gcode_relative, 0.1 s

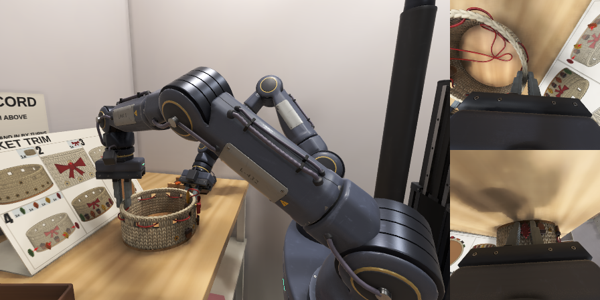R 490 -114 23, 15 69 -71, -97 24 2, 21. L 608 28 86, 1 1 -100, 95 32 1, 11. Base. Camera 213 520 347, 22 -96 -20, -97 -23 1

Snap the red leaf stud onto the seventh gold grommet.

T1 G91 G1 X-0.3 Y-0.5 Z0.1 A0.0 B0.0 C0.0 S0.2
T2 G91 G1 X0.0 Y0.0 Z0.0 A0.0 B0.0 C0.0 S0.0
